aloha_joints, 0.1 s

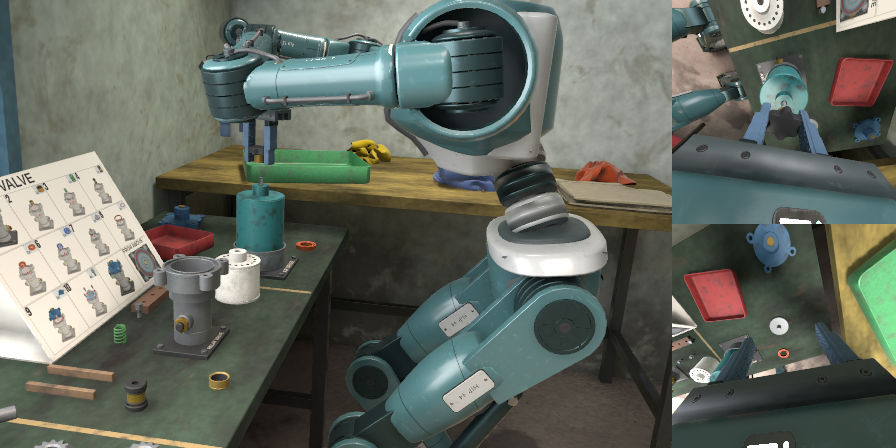R joints 89 50 -80 81 -92 99 -142, 529 -323 875, 0 0 -100, -14 -99 0, 84. L joints 82 -1 -77 85 81 -102 149, 405 -90 856, 0 -1 -100, 90 -43 0, 37. Torso joints 265. Base. Camera 77 1071 1057, 14 -95 -26, -99 -16 5
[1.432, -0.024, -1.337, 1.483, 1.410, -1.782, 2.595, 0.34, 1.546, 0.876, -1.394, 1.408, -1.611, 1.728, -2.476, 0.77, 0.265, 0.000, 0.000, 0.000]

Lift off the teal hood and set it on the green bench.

[1.495, 0.104, -1.365, 1.552, 1.494, -1.757, 2.555, 0.30, 1.535, 0.877, -1.394, 1.484, -1.606, 1.722, -2.403, 0.51, 0.266, 0.000, 0.000, 0.000]
